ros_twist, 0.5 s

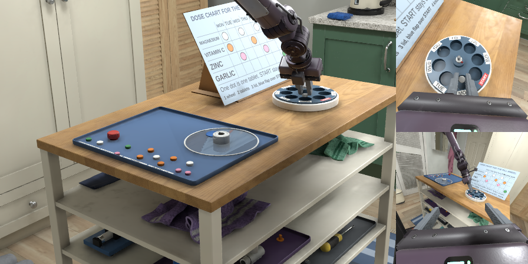R 356 -198 184, 9 97 -23, 96 -2 28, 110. L 484 215 55, 55 -19 -81, -33 -94 0, 16. Base. Camera -1182 374 564, 93 9 -36, 8 -100 -4

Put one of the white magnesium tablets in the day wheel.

right_twist: {linear: {x: 0.000, y: 0.000, z: 0.000}, angular: {x: 0.00, y: 0.00, z: 0.00}}
right_gripper: {position: 0.110}
left_twist: {linear: {x: 0.004, y: 0.000, z: -0.015}, angular: {x: 0.00, y: 0.00, z: 0.00}}
left_gripper: {position: 0.011}
cmd_vel: {linear: {x: 0.000, y: 0.000}, angular: {z: 0.000}}
